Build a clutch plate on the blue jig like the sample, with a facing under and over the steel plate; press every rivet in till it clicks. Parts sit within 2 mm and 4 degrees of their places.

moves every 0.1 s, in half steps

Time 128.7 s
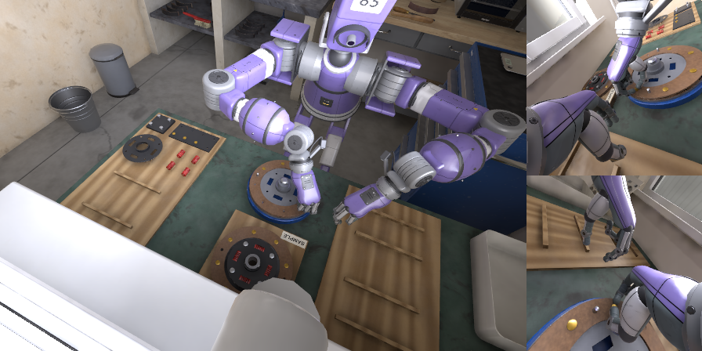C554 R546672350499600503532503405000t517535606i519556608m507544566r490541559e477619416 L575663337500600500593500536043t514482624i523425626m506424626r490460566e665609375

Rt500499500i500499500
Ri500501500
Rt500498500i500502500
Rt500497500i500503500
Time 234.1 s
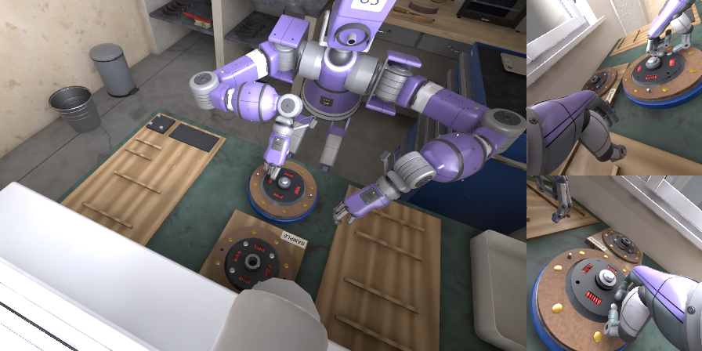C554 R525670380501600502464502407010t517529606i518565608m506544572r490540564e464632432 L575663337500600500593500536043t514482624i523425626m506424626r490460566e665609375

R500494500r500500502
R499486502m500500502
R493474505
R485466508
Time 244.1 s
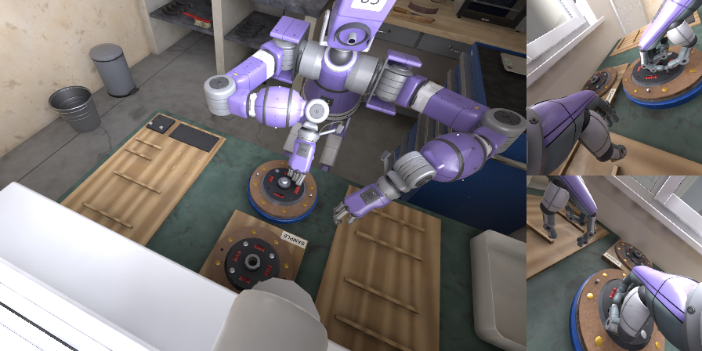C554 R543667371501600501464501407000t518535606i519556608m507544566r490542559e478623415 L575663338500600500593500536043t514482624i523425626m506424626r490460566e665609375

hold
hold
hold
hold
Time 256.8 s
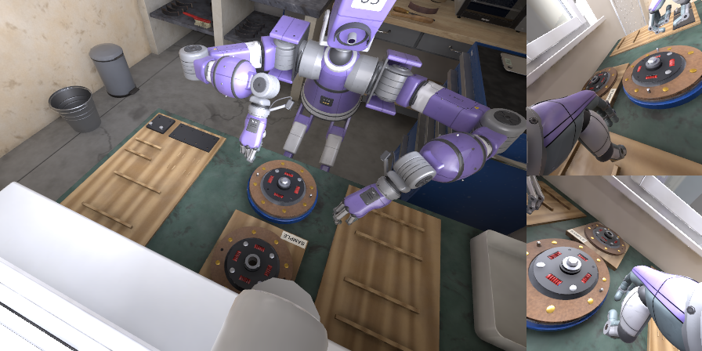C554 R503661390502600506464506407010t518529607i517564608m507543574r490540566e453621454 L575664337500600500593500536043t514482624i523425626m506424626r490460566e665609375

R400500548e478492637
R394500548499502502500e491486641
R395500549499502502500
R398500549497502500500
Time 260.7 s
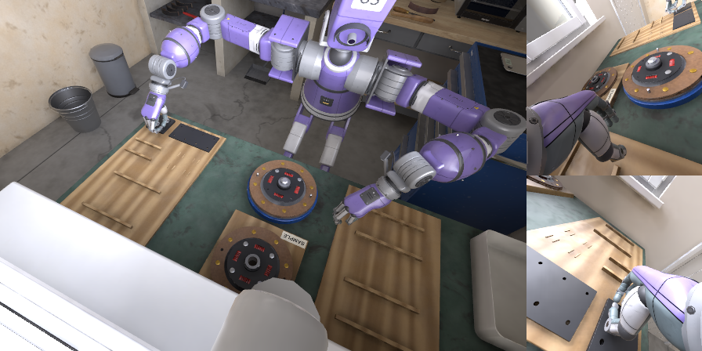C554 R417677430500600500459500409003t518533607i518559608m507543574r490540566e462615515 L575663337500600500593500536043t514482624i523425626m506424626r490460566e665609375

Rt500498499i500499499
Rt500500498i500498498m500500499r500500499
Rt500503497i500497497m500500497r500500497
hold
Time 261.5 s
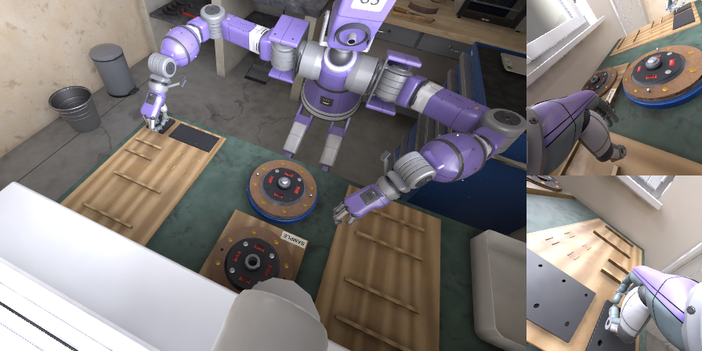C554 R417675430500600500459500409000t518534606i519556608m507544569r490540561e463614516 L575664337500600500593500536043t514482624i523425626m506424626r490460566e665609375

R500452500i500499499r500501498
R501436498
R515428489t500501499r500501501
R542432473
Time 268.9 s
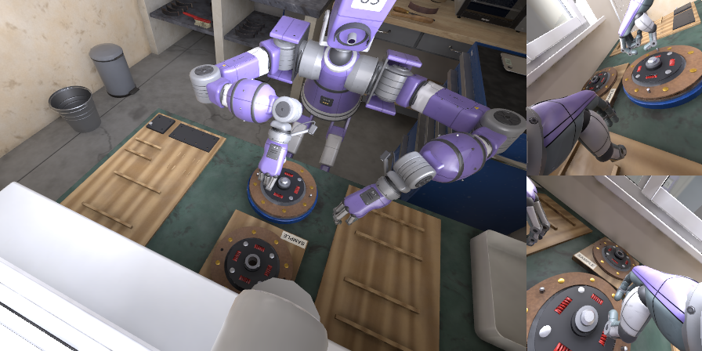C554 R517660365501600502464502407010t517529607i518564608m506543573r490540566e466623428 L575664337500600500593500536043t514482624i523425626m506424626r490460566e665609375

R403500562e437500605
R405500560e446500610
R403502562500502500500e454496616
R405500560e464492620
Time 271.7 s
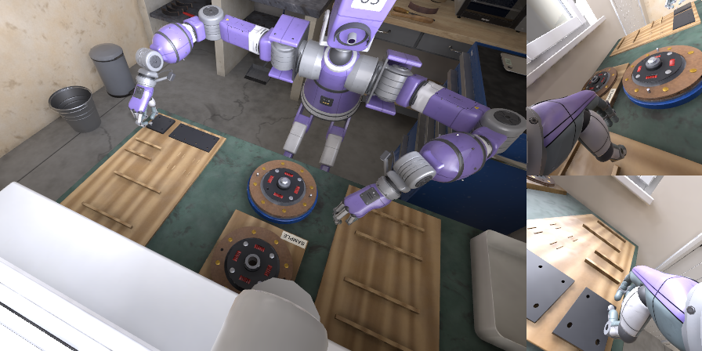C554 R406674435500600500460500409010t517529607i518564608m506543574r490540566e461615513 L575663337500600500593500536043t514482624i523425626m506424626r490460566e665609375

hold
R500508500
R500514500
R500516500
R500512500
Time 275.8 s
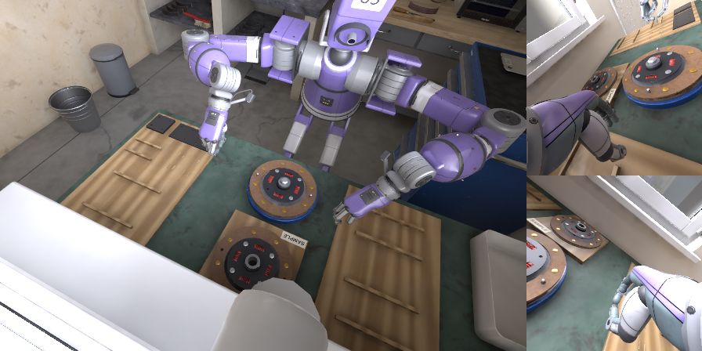C554 R478656387500600502463502407000t518535607i519556608m506544566r490541559e451620475 L575664337500600500593500536043t514482624i523425626m506424626r490460566e665609375

R592498437500498497500
R592500437
R592500437500498500500e528502386
R592500437e537498386
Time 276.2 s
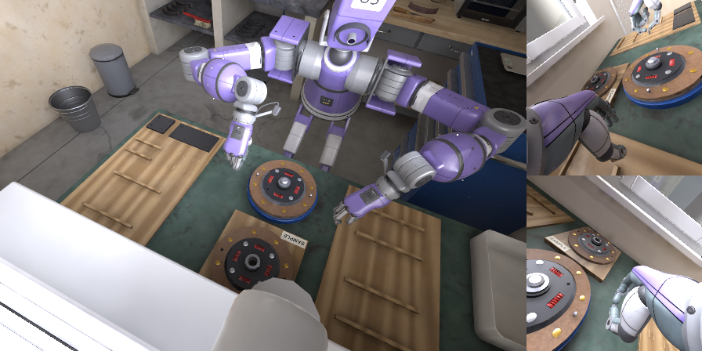C554 R498656374501600502464502407000t518535607i519556608m506544566r490541559e455622450 L575663337500600500593500536043t514482624i523425626m506424626r490460566e665608375

R587502441500498500500e542496398
R576512450e543506415
R561516461
R537528476
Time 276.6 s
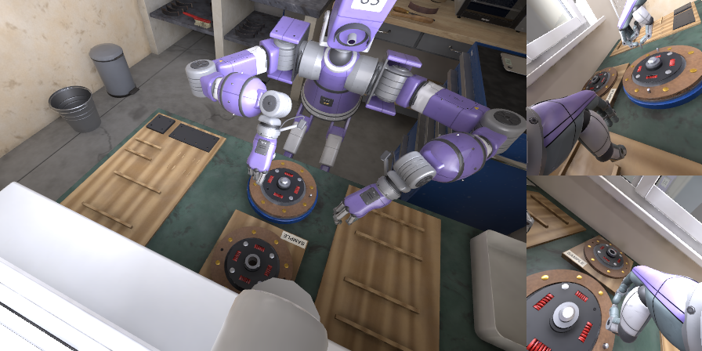C554 R513658363501600502464503407000t518535607i519556608m506544566r490541559e463622432 L575663337500600500593500536043t514482624i523425626m506424626r490460566e665609375

R520530486
R508528494
R504520498
R500514500
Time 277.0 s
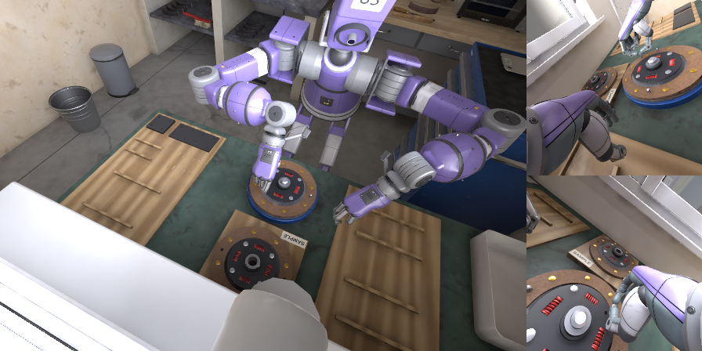C554 R516663361501600502464502407000t518535607i519556608m506544566r490541559e465626430 L575663337500600500593500536043t514482624i523425626m506424626r490460566e665609375

R499510502
R499506502
R500502500
hold
hold
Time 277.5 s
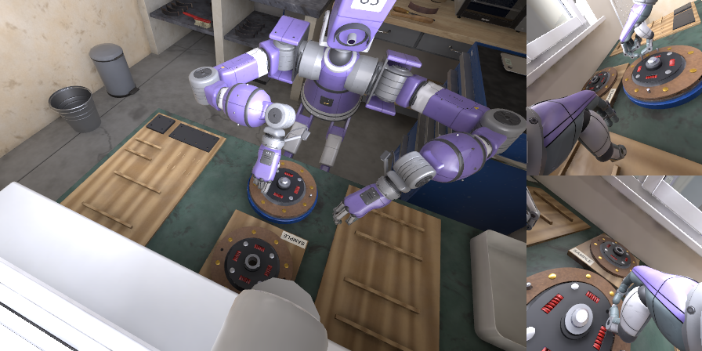C554 R516665361501600502465502407000t518535607i519556608m506544566r490541559e465626430 L575664337500600500593500536043t514482624i523425626m506424626r490460566e665609375

R502502501
R503504500
R506504500
R504504498
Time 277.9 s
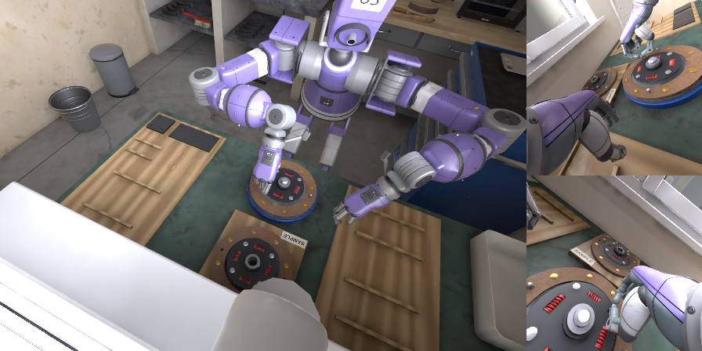C554 R517666361501600502465502406000t518535607i519556608m506544566r490541559e465627430 L575664337500600500593500536043t514482624i523425626m506424626r490460566e665609375

R503504500
R500508500
R500510500
R500512500
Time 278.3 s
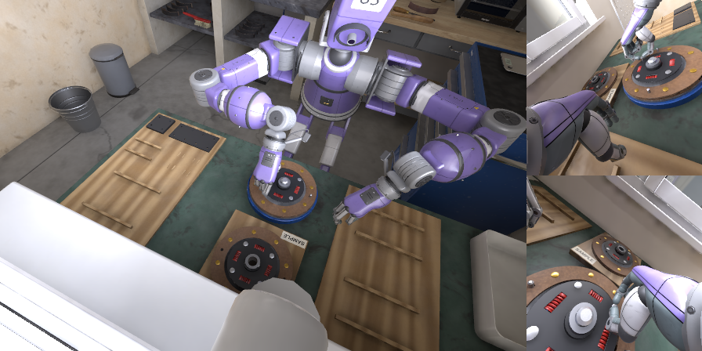C554 R517667361501600502465502406000t517535607i519556608m506544566r490541559e465628430 L575663337500600500593500536043t514482624i523425626m506424626r490460566e665609375

R500512500
R500512500
R500510500
R498506499
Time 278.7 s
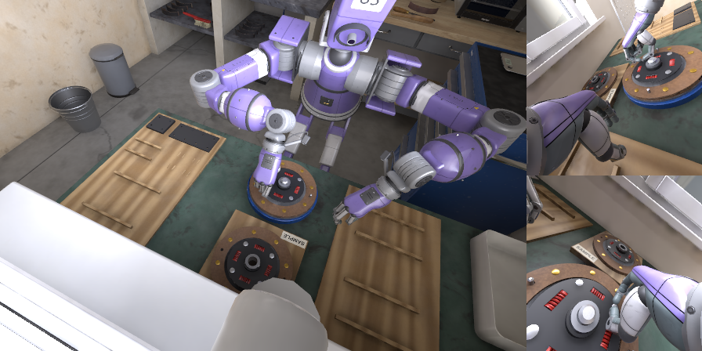C554 R517669361501600502465502406000t517535607i519556608m506544566r490541559e465629430 L575663337500600500593500536043t514482624i523425626m506424626r490460566e665609375

R497504500t501504498i500497499
R499504502
hold
hold
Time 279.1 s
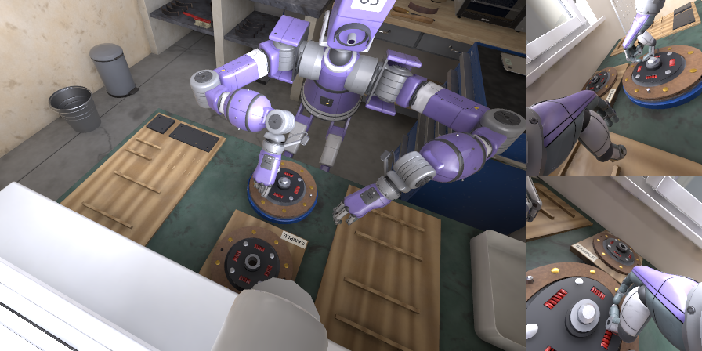C554 R517670361501600502465502407000t518535606i519556608m506544566r490541559e465629430 L575663337500600500593500536043t514482624i523425626m506424626r490460566e665609375

hold
Rt500502499i500498499
Rt500499500i500501500
hold
Rt500498500i500502500
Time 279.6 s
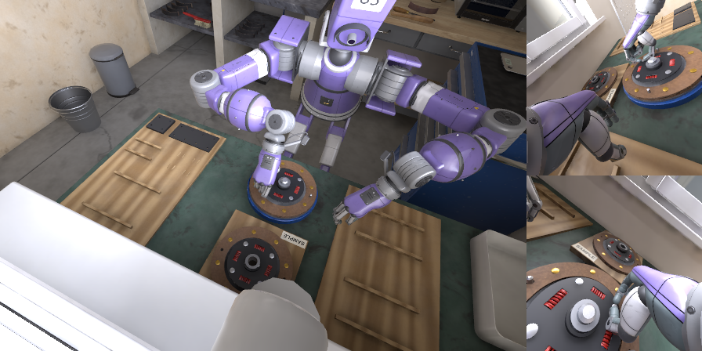C554 R517670361501600502465502407001t518534606i519556608m506544566r490541559e465629430 L575663337500600500593500536043t514482624i523425626m506424626r490460566e665609375

Rt500497500i499503500
Rt500495501i499504500
Rt500495500i499507500m500499503r500499503
Rt500498500m500500505r500499505
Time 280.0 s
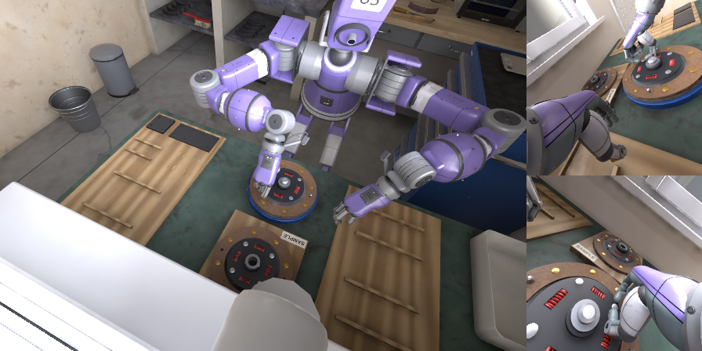C554 R517670362501600502465502407008t518530607i518562608m506544567r490541560e465629430 L575663337500600500593500536043t514482624i523425626m506424626r490460566e665609375

Rm500500506r500499505
Rm500500505r500500504
R500498500m500500502
R500494500m500500502
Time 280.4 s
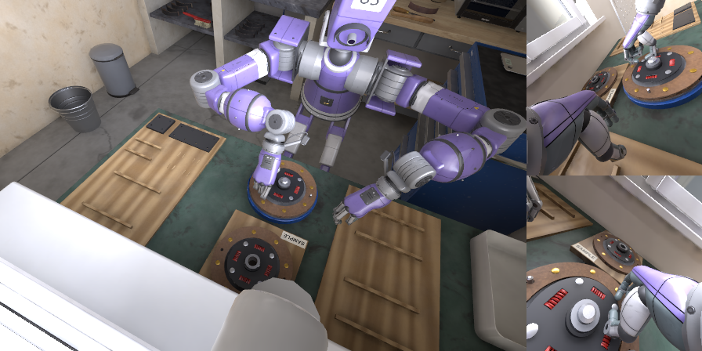C554 R517670362501600502465502407010t518529607i517565608m506543573r490540565e465629430 L575663337500600500593500536043t514482624i523425626m506424626r490460566e665609375

R500488500
R500484500
R500476500497492500500
R500468503492480501500e484482521
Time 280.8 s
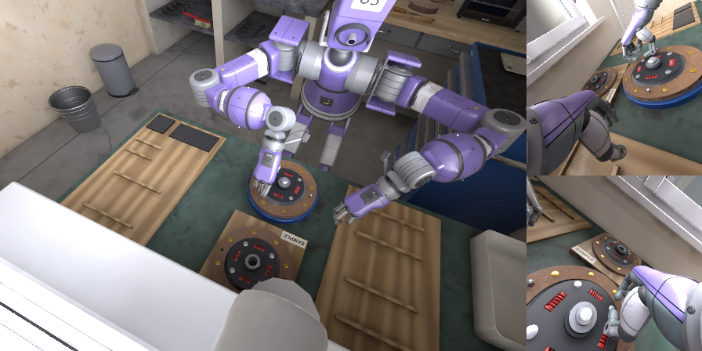C554 R517667361501600501466502406010t518529607i517565608m506543574r490540566e465628430 L575664337500600500593500536043t514482624i523425626m506424626r490460566e665609375

R498462511486472501500e475484537
R497458519483468498500e469484550
R495464527483468498500
R494470534483468498500
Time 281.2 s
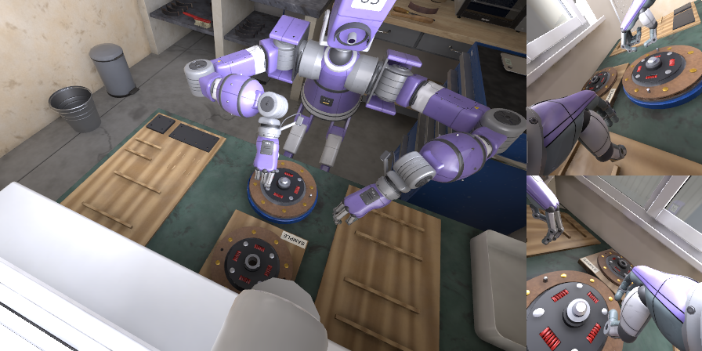C554 R516659364502600490487491401010t518529607i517565608m506543574r490540566e459625440 L575664337500600500593500536043t514482624i523425626m506424626r490460566e665609375

R494480543484468500500
R492490546486468498500
R490496547486468498500
R492502549484468500500
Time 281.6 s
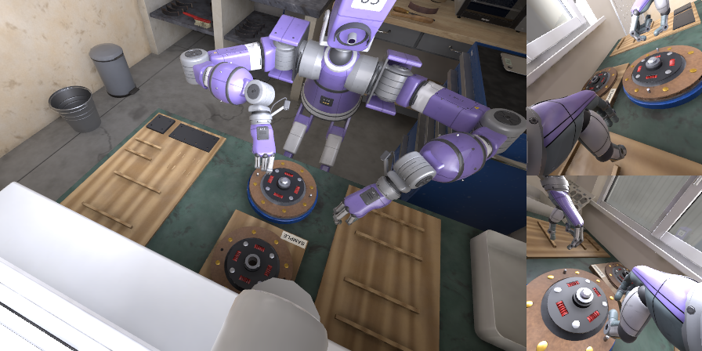C554 R515656373506598480510480403010t518529607i517565608m506543574r490540566e453625456 L575664337500600500593500536043t514482624i523425626m506424626r490460566e665609375

R493506547484468500500
R492510546486468498500
R493514539486468498500
R495516527486468498500
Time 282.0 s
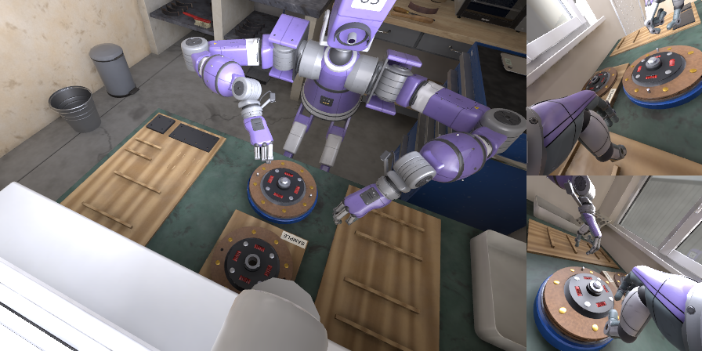C554 R514657382512595471532469410010t518529607i517565608m506543574r490540566e451625475 L575663337500600500593500536043t514482624i523425626m506424626r490460566e665609375

R497516513489476498500
R497514503493488499500
R500510500
R500504500
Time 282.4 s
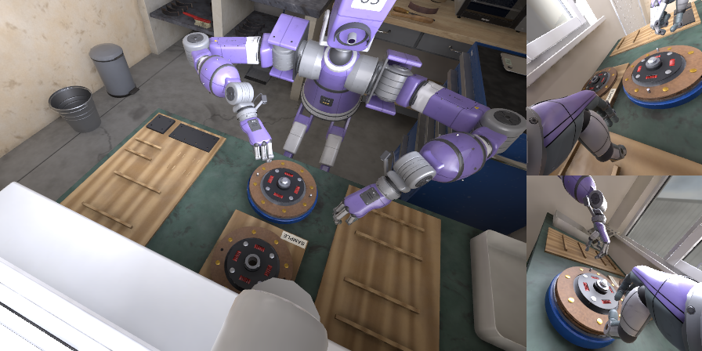C554 R513660384516593467541464416010t518529607i517565608m506543574r490540566e451625480 L575664337500600500593500536043t514482624i523425626m506424626r490460566e665609375

hold
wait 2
Rt515508502i499508504m500500508r500499502
Rt537524499i498537509m498512533r499500519
Rt545542487i504560501m496556550r496529550
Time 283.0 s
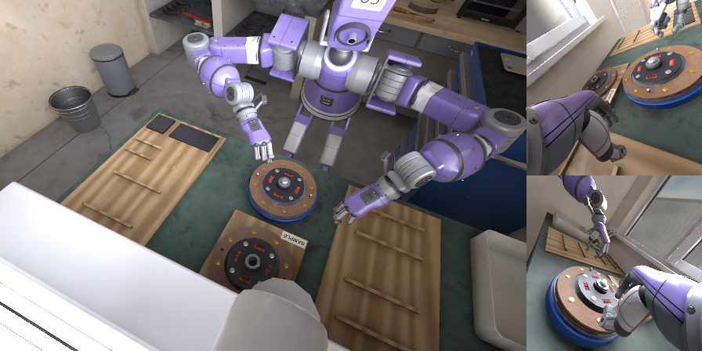C554 R513660384516593467541464416009t535538609i516579615m506544588r490539572e451625480 L575663337500600500593500536043t514482624i523425626m506424626r490460566e665609375

Rt531553474i507561485m498599524r493582543
Rt503552466i510536483m500593491r493600509
Rt488535476m502552476r496572480
Rt493514488i503504497
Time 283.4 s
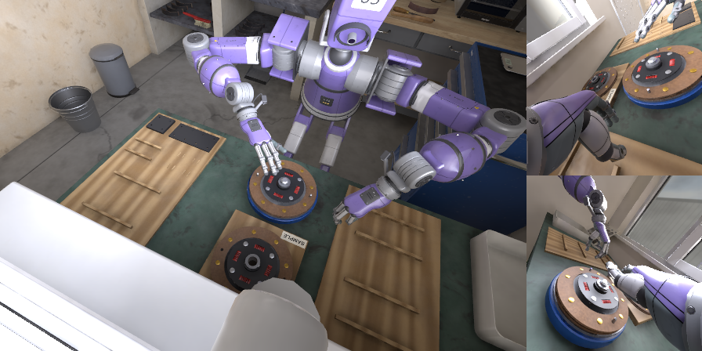C554 R513660384516593467541464416030t562599576i525639602m504649607r482637606e451625480 L575663337500600500593500536043t514482624i523425626m506424626r490460566e665609375

Rt497501501i497489510m500493506r500505495
Rt498484511i491460525m499452522r501478514
Rt488470515i492428525m500408503r504426516
Rt476458508i496426511m502410463r507404480
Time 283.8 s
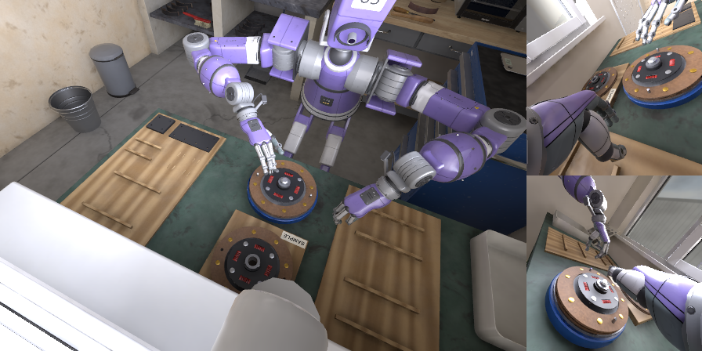C554 R513660384516593467541464416000t554587586i517600626m503596625r484610618e451625480 L575663337500600500593500536043t514482624i523425626m506424626r490460566e665609375

Rt469460496i499453500m503448453r506429452
Rt476471493i501482497
Rt488486495i500495499
Rt495495498m500499494r501499494
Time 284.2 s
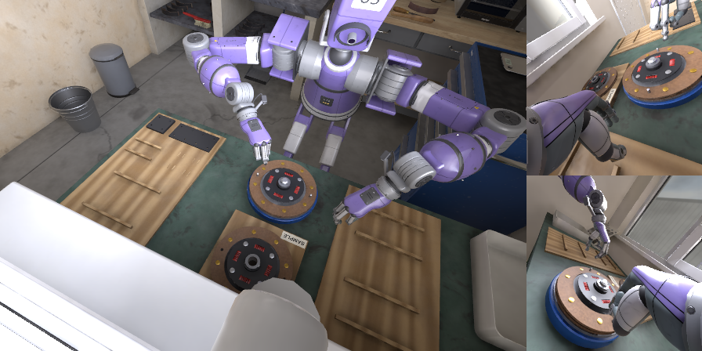C554 R513660384516593467541464416000t523547582i517553626m506544579r490539570e451625480 L575663337500600500593500536043t514482624i523425626m506424626r490460566e665609375

R500506500t498497499i500495499r500501496
R502524501t498498499m500500497r500501497
R500540503
R499540502i500499500
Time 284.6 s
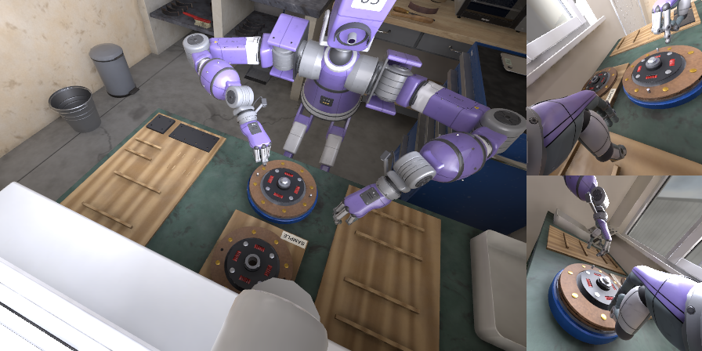C554 R513664384516593467541464416000t521544581i517548625m506544574r490540566e451626480 L575664337500600500593500536043t514482624i523425626m506424626r490460566e665609375

R499530502
R502526501
R499526502
R499530502
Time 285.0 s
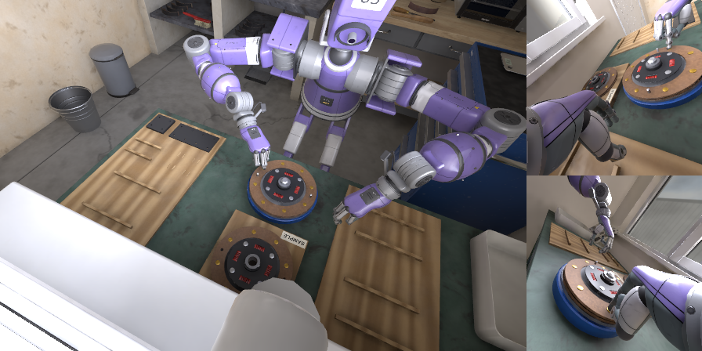C554 R513669384516593466541463417000t521544580i517549625m506544574r490540566e452628481 L575663338500600500593500536043t514482624i523425626m506424626r490460566e665608375

R497534503
R497534503
hold
hold
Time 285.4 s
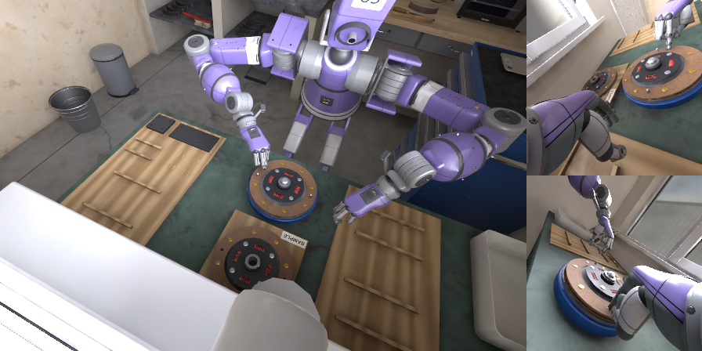C554 R513669385516592465541461417000t521544580i517550625m506544574r490540566e452628482 L575663338500600500593500536043t514482624i523425626m506424626r490460566e665609375

R500506497i501497499
R502482494
R518470489i501496499e497492473
R535468488
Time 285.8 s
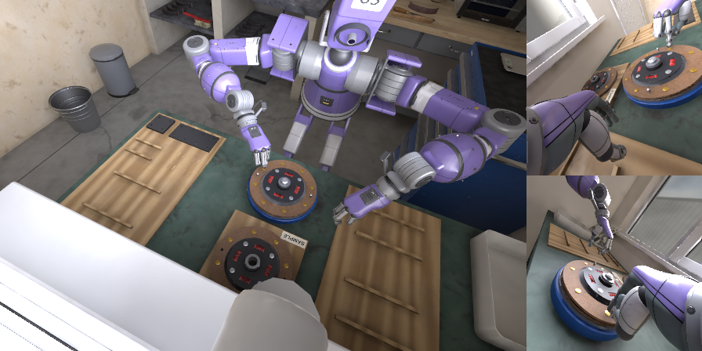C554 R515666384516593467541464416000t521544580i518546624m506544574r490540566e451627479 L575664337500600500593500536043t514482624i523425626m506424626r490460566e665609375

R544480486500498500500i499501500
R546494484i499502500
R535508488500498500500
R521516494i500502501
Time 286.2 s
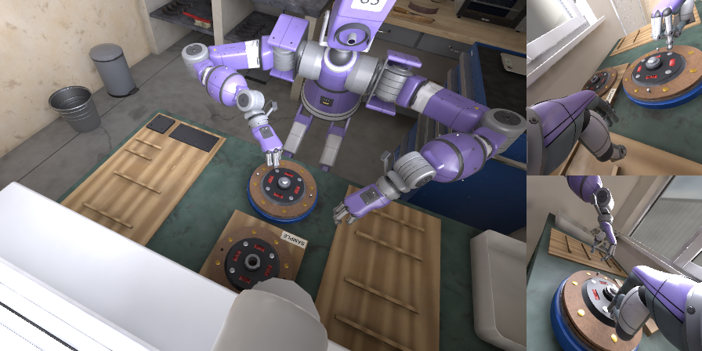C554 R523664381516593468542464417000t521544580i518546624m506544574r490540566e452630470 L575663337500600500593500536043t514482624i523425626m506424626r490460566e665609375

R508522499
R502526501
R499532502
R499538502i499502501
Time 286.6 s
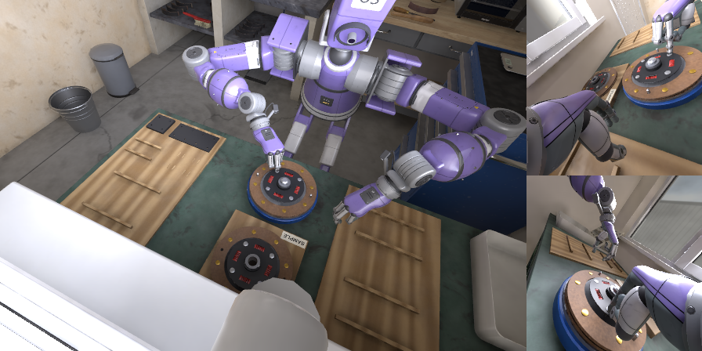C554 R524666381517592466542462418000t521544580i518547624m506544574r490540566e452631470 L575663338500600500593500536043t514482624i523425626m506424626r490460566e665609375

R499540502
hold
hold
hold
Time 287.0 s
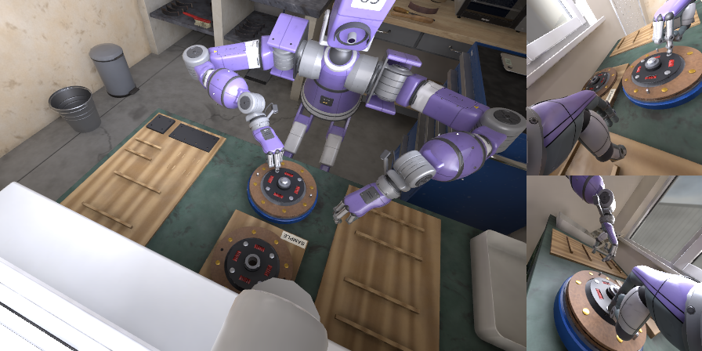C554 R524666381517592465542461418000t521544580i517548625m506544574r490540566e452632470 L575663338500600500593500536043t514482624i523425626m506424626r490460566e665609375

R501512496
R503488497509500502500
R509484505504492501500
R516488522502482501500
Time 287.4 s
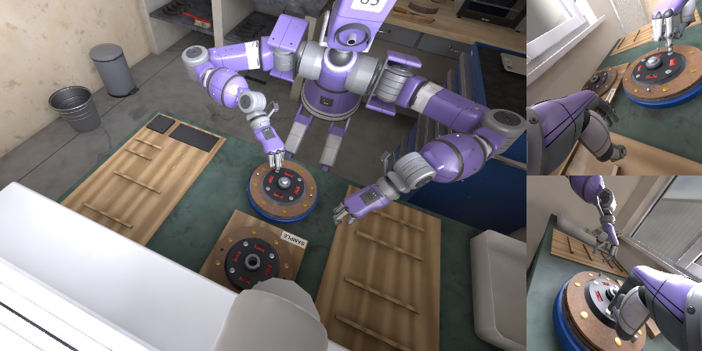C554 R525664381517593468544464418000t521544580i517549625m506544574r490540566e452630469 L575664337500600500593500536043t514482624i523425626m506424626r490460566e665609375

R520498538500472500500i500499500
R523504544500466500500
R518510531500464500500
R511518518500464500500e498486499
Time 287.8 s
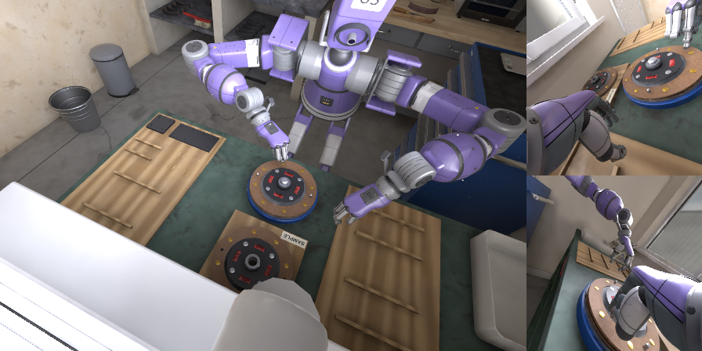C554 R529665389523593473561464429000t521544580i517547624m506544574r490540566e451628473 L575663337500600500593500536043t514482624i523425626m506424626r490460566e665609375

R503520505500478500500
R499518502
R499520502500498500500
R499522502
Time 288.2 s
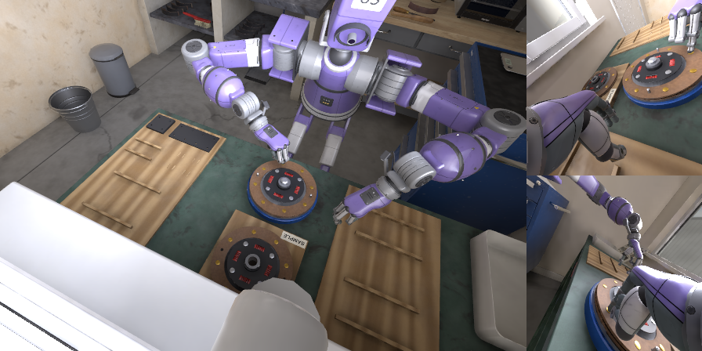C554 R530668390526593475568464436000t521544580i517547624m506544574r490540566e451627472 L575663337500600500593500536043t514482624i523425626m506424626r490460566e665609375

R499528502
R499534502i500501500
hold
Ri500501501
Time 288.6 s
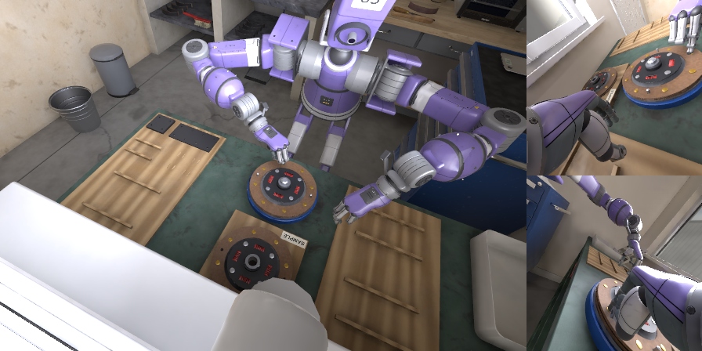C554 R530669390527592473568462437000t521544580i517548624m506544574r490540566e451628473 L575663338500600500593500536043t514482624i523425626m506424626r490460566e665609375

R499532502i500502501
Ri500501500
R498530499i500499500
R500508497
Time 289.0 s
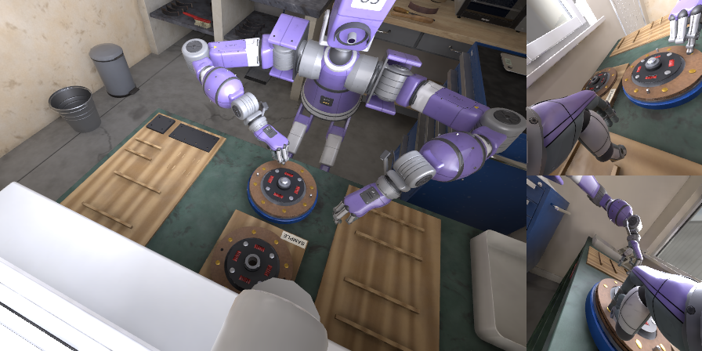C554 R530669390527592473568462437000t521544580i517550625m506544574r490540566e451628473 L575663338500600500593500536043t514482624i523425626m506424626r490460566e665609375

R504486495i501496499
R519480490i500498499
R536484484i500499500
R552496477
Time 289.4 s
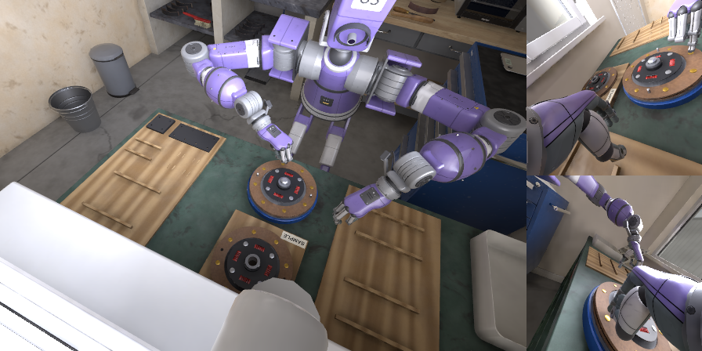C554 R533666389526593475568464436000t521544580i517546624m506544574r490540566e452628468 L575663337500600500593500536043t514482624i523425626m506424626r490460566e665609375

R562500472
R556500475
R541502480i500501500e512512450
R523510489
